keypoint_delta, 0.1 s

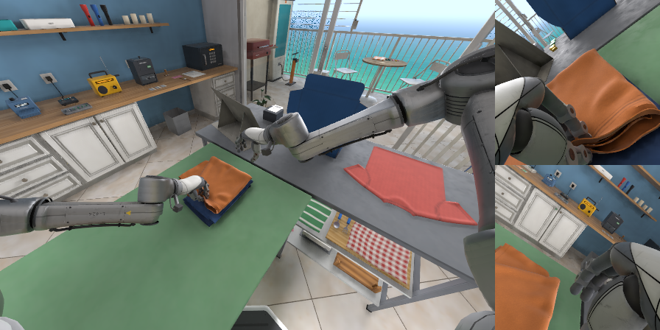R -4 415 504, -19 97 18, -70 -26 66, 50, tips 13 18 134, 25 84 136, 7 84 135, -11 84 131. L -188 581 419, 10 99 13, -60 16 -79, 1, tips 17 -42 135, 26 -58 136, 6 -61 136, -11 -53 132. Base. Camera 637, 0 69 73, 100 0 0

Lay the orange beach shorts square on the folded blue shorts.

R500500500496499504503502498t500500500r500499500 L500501500502499503496501496t505461480i494523488m499513494r500501500 B500500500
